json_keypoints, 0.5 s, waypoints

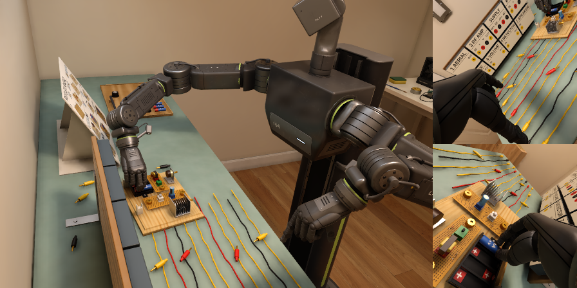R 564 -121 47, 0 0 -100, 2 100 0, 3, tips 12 32 104, 20 47 105, 6 48 105, -8 34 55, -18 33 50. L 379 361 181, 0 0 -100, -91 42 0, 60, tips 13 11 103, 13 -88 104, 5 -36 62, -9 -33 56, -18 -33 51. Base. Camera 838 717 679, -47 -74 -48, -86 50 8
{"right": {"points": [564.7, -121.8, 167.5, 564.2, -132.9, 47.4, 564.6, -109.7, 47.5], "thumb": [12.1, 31.8, 104.3], "index": [19.6, 47.4, 105.3], "middle": [5.6, 47.7, 104.8], "ring": [-8.5, 33.8, 55.1], "little": [-18.1, 32.8, 49.9]}, "left": {"points": [378.5, 361.5, 301.3, 342.3, 378.1, 181.2, 415.1, 344.3, 181.4], "thumb": [12.6, 10.7, 103.1], "index": [12.8, -87.9, 104.2], "middle": [5.4, -36.3, 62.2], "ring": [-8.6, -33.4, 55.7], "little": [-18.3, -32.9, 50.6]}, "base": [0.0, 0.0, 0.000]}

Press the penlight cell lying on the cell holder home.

{"right": {"points": [563.5, -121.1, 147.9, 563.0, -130.7, 27.9, 563.4, -110.7, 27.9], "thumb": [12.2, 31.0, 104.6], "middle": [4.7, 46.9, 105.9], "ring": [-8.5, 33.9, 55.1], "little": [-17.1, 32.9, 49.4]}, "left": {"points": [378.6, 361.3, 301.3, 342.3, 378.0, 181.2, 415.2, 344.2, 181.4], "thumb": [13.2, 10.0, 103.5], "index": [12.8, -89.2, 103.7], "middle": [5.4, -36.1, 62.7], "ring": [-8.3, -33.4, 56.0], "little": [-18.2, -32.9, 50.5]}, "base": [0.0, -0.2, 0.000]}
